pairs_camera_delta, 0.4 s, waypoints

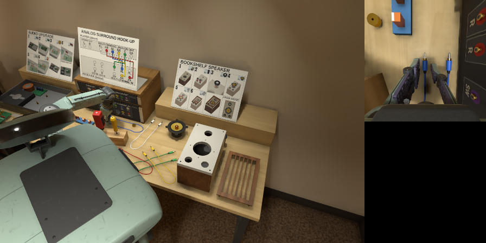R -495 -3 1608, -25 64 73, 36 -63 68, 26. Base. Camera 1921, 1 -73 -68

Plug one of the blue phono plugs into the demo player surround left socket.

position x=+0 y=+2 z=+1 grip=-26 | base forward=+0 left=+0 turn_left=+0.0
